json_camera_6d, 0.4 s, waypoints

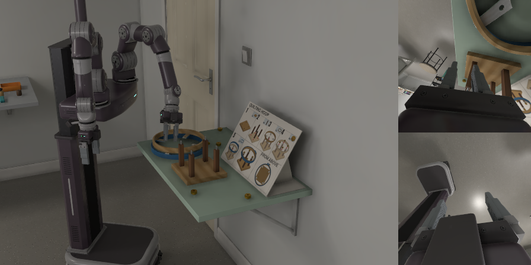R -443 96 1987, 1 93 37, -21 37 -91, 94. L -131 29 2224, -3 99 -14, 94 8 33, 35. Base. Camera 972, -1 -93 -37
{"right": {"position": [-0.443, 0.096, 1.987], "rotation": [0.977, 0.067, -0.201, -0.212, 0.367, -0.906], "gripper": 0.094}, "left": {"position": [-0.131, 0.029, 2.224], "rotation": [-0.338, 0.119, 0.934, 0.941, 0.075, 0.331], "gripper": 0.035}, "base": [0.000, 0.000, 0.000]}

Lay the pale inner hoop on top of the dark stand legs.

{"right": {"position": [-0.443, 0.096, 1.987], "rotation": [0.977, 0.067, -0.201, -0.212, 0.366, -0.906], "gripper": 0.094}, "left": {"position": [-0.184, 0.015, 2.290], "rotation": [-0.293, -0.334, 0.896, 0.935, 0.096, 0.341], "gripper": 0.035}, "base": [0.000, 0.000, 0.000]}
